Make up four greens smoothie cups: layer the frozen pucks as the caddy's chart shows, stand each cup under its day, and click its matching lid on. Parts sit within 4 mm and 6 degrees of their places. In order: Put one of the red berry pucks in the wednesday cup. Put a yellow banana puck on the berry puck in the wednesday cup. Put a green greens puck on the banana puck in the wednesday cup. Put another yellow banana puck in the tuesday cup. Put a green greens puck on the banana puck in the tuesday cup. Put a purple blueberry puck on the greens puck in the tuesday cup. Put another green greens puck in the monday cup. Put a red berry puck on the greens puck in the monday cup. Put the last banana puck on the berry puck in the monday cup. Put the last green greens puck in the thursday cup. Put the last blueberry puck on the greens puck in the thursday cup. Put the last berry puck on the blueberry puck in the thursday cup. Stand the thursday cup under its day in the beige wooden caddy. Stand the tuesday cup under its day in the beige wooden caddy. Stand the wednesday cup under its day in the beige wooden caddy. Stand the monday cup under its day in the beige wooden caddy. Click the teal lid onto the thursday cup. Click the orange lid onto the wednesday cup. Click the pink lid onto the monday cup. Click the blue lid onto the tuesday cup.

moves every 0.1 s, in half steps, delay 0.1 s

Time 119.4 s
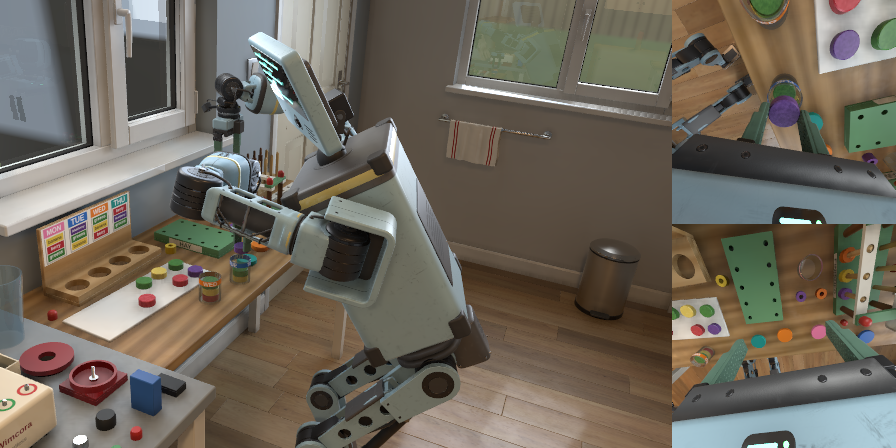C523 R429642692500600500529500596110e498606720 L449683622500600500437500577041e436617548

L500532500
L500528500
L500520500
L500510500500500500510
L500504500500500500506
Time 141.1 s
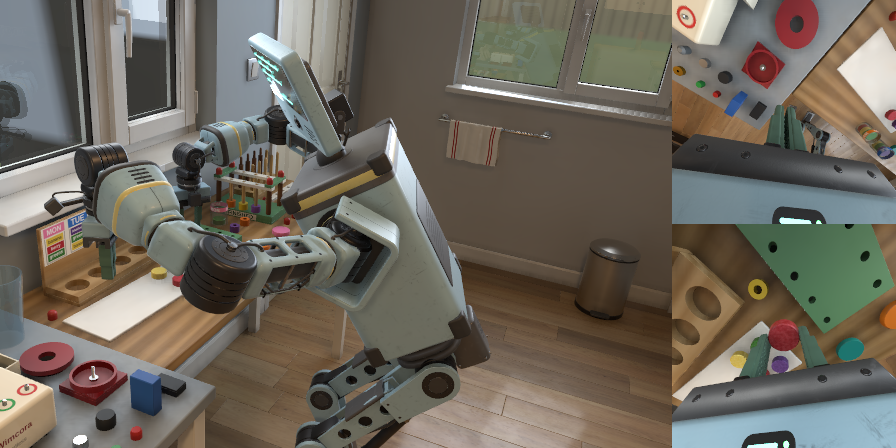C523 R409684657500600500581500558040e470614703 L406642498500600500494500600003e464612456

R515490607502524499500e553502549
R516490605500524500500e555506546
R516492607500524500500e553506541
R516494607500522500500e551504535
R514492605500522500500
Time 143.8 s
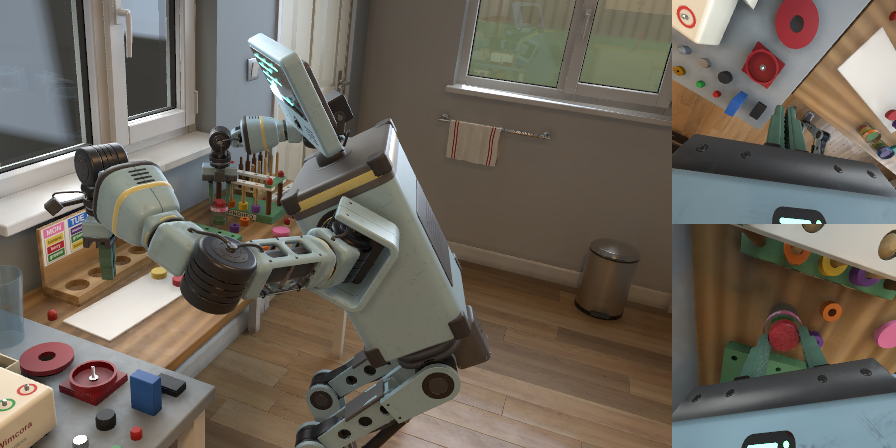C523 R419689718500600500599500516050e494621722 L406642498500600500494500600003e464613456

R500500500
R500500500500500500460
hold
hold
hold
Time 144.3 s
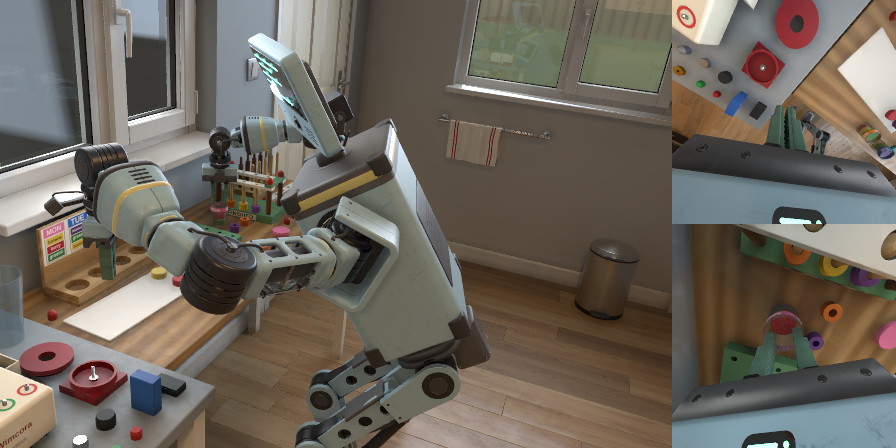C523 R419689718500600500599500516018e494621722 L406642498500600500494500600003e464613456

hold
hold
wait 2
R501526502
R499548504
R499548504
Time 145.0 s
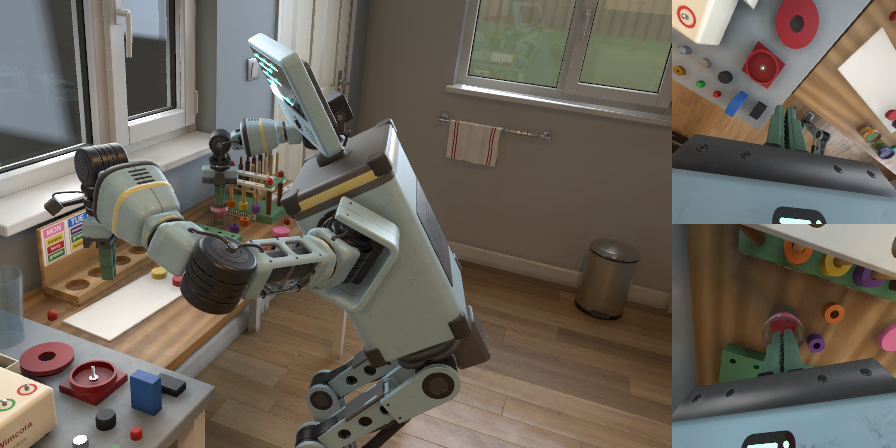C523 R419693718501600500599499516003e494622722 L406642498500600500494500600003e464613456

R501530502
R499514498
R501506496
R500506494
R501504496
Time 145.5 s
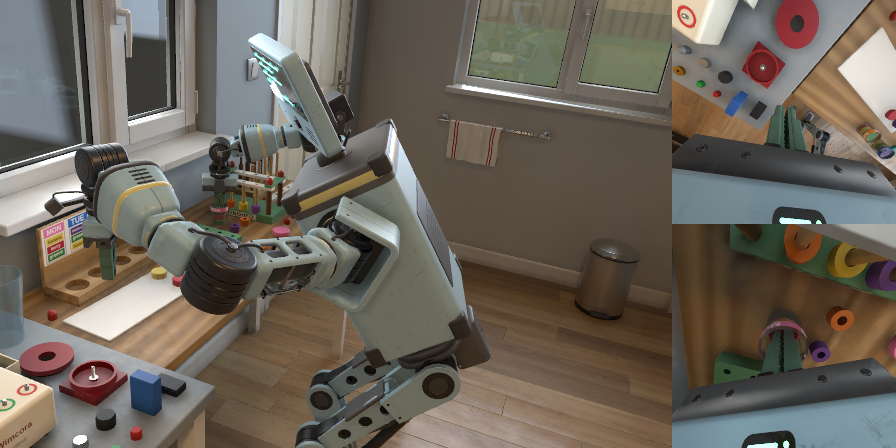C523 R418698718500600500599500516003e493624721 L406642498500600500494500600003e464613456

R501498497
R499488498
R499466498e504484499
R500450500e509478501
R500460500e506482500
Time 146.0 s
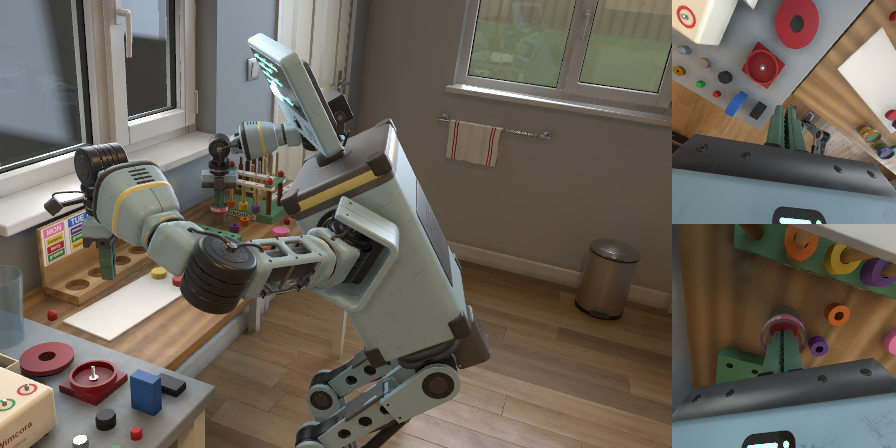C523 R418693717500600500599500516003e493623721 L406642498500600500494500600003e464613456

R500480500
R500494500
hold
R500498500
hold
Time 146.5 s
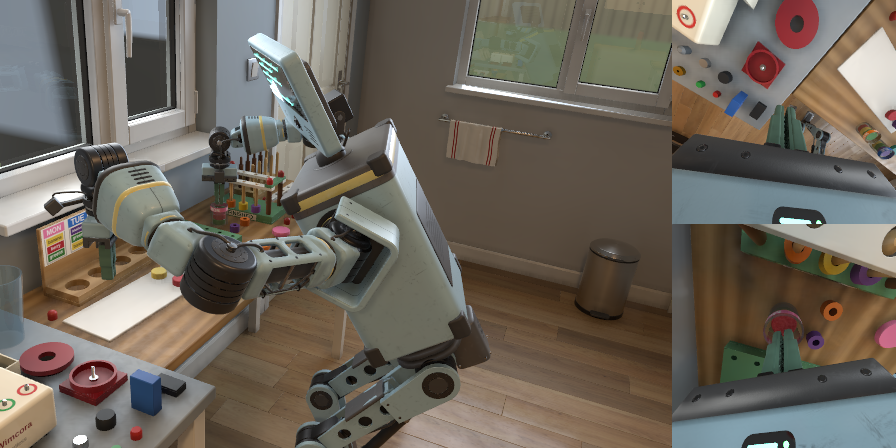C523 R418689717500600500599500516003e494620722 L406642498500600500494500600003e464613456

R499498498
R497488486
R494476470500500500540
R487476445501498502540
R481484422500500500540
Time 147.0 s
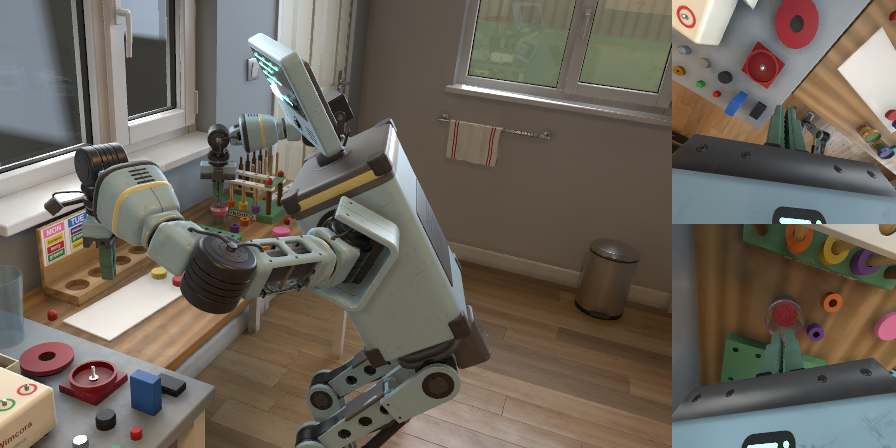C523 R417685713500600500599500516013e494619721 L406642498500600500494500600003e464613456

R477494406500500500535
R476504396
R477510392e451490469
R476510390e446484462
R475510392
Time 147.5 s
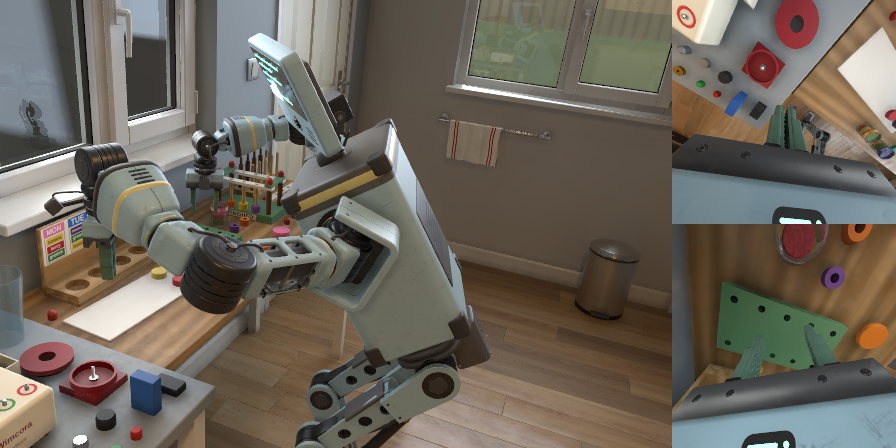C523 R412685687500600501599500516055e484617715 L406642498500600500494500600003e464613456

R475510392
R475512392
R477512392
R477512392498500501500e445496439
R477512392
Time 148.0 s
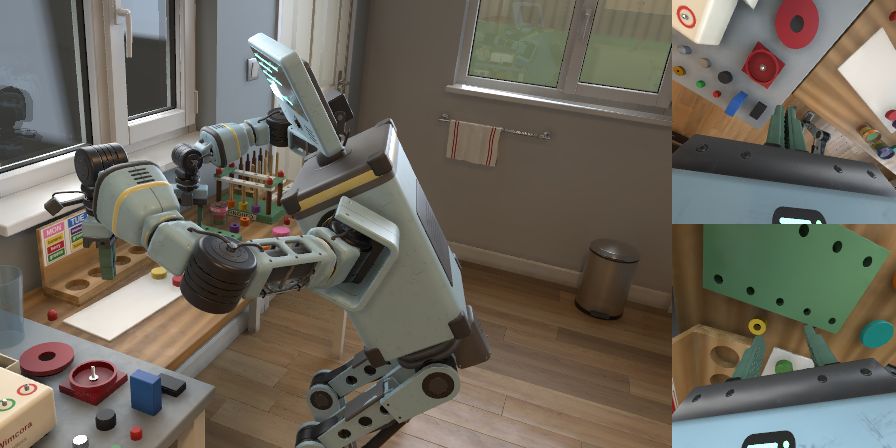C523 R405688658500600501599500516055e468616702 L406642498500600500494500600003e464613456

R475510392
R475512392
R476512396
R479510404
R483508421
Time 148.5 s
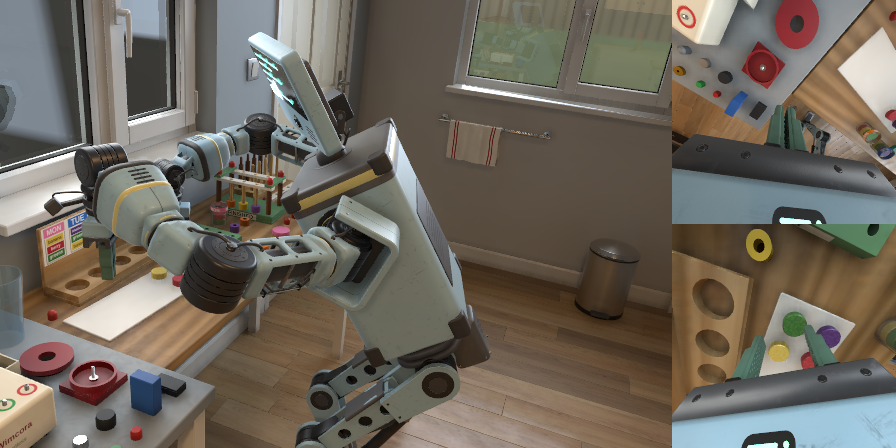C523 R398692627500600500599500516055e452618679 L406642498500600500494500600003e464612456

R485506440e479504448
R490504461e487498462
R494502477
R496500489
R500502494
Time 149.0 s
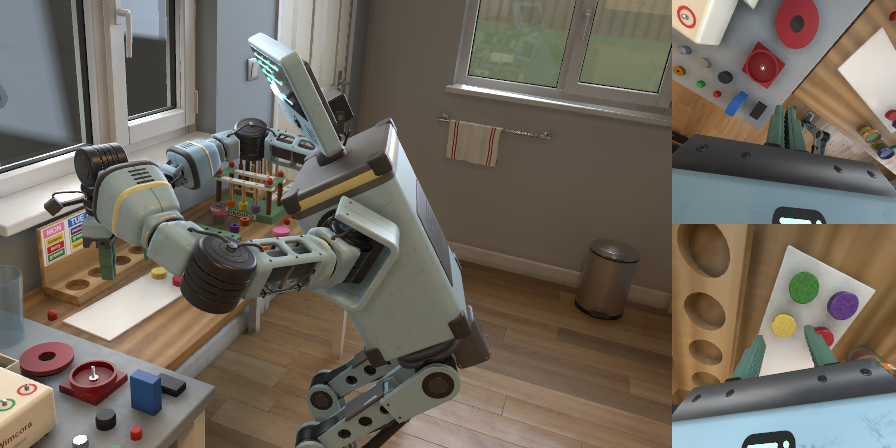C523 R396693617500600500599500516055e449619670 L406642498500600500494500600003e464612456

hold
hold
hold
R500518500
R500536500
R501544502
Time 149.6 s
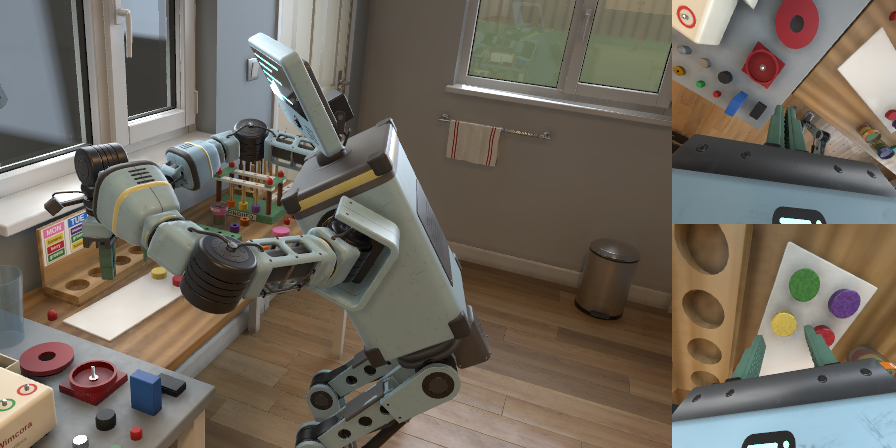C523 R396695616500600500599500516055e448621669 L406642498500600500494500600003e464612456

R501540502
R500530500
R500516500
hold
hold
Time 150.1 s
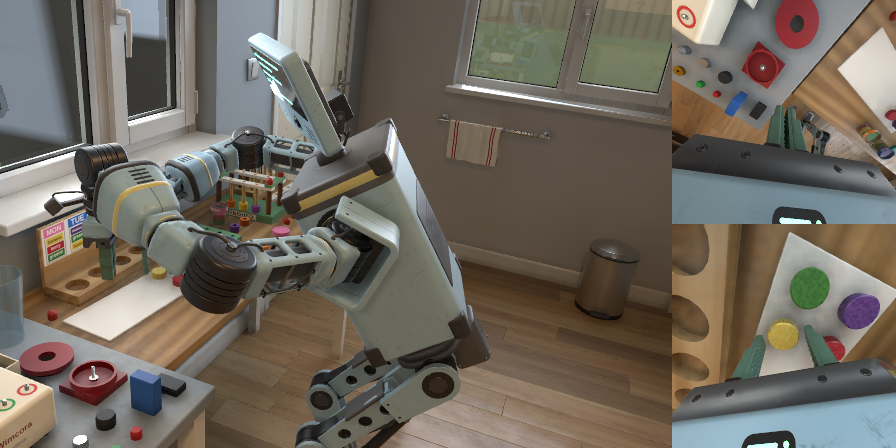C523 R396703616500600500599500516055e448625669 L406642498500600500494500600003e464612456

R500500500500500500482
hold
hold
hold
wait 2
R500482500
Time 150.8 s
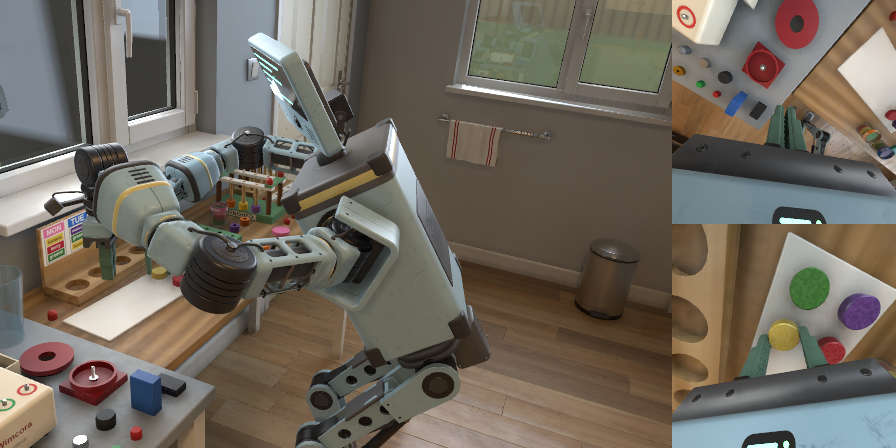C523 R396703617500600500599500516041e448625669 L406642498500600500494500600003e464612456

R501462504
R504444522
R509440543
R516452571
R522472592
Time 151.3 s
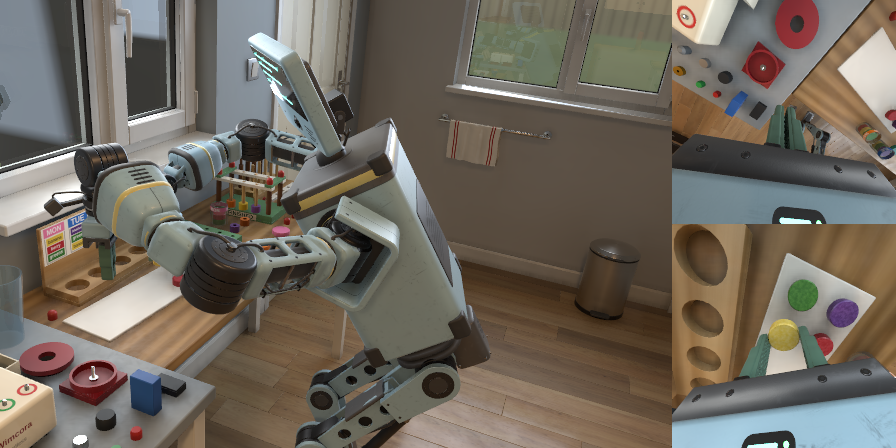C523 R397691623500600500599500517041e452617678 L406642498500600500494500600003e464612456

R524484604e543484580
R524486604e545484573
R523488602
R524490604
R522486605
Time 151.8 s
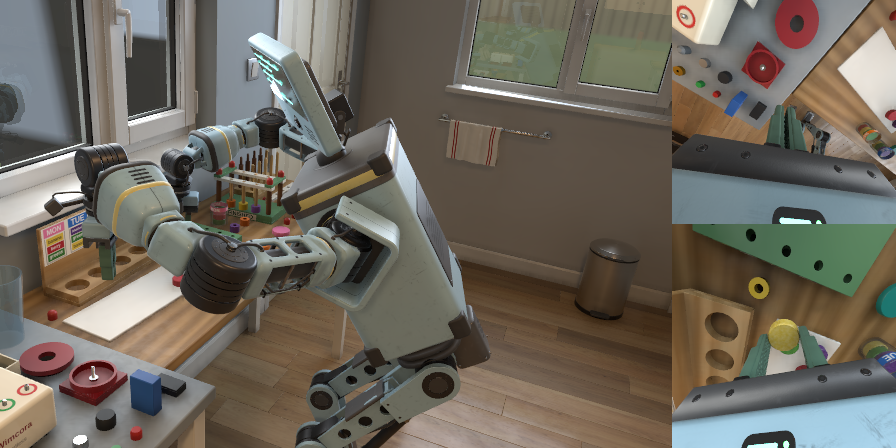C523 R403687647500600500599500516041e462615694 L406642498500600500494500600003e464613456

R522488605
R524488604e555498553
R524488604e555494546
R523486602
R524488604
